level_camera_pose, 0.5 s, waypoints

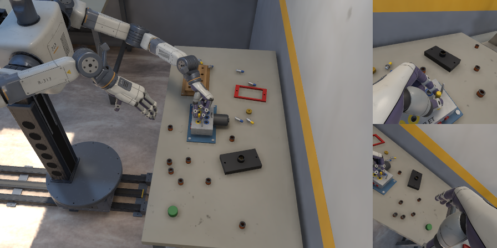R -159 772 693, 0 100 0, 100 0 -8, 96, tips 15 -12 123, 21 106 124, 4 106 125, -13 107 122, -28 104 102. L 56 1049 909, -23 74 -64, -94 0 34, 0, tips 15 -37 125, 16 -58 126, 7 -45 63, -10 -43 57, -22 -42 51. Base. Camera 1144, 0 77 63, 100 0 0
R460693423500600500600500492096t500500500i500500500m500500500r500500500l500500500 L514762477477574436406500534000t500500500i500500500m500500500r500500500l500500500 B500500500

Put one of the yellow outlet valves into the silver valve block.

L513763477478574436406501534000t501493498i501508498m500500503r500501501l501501502
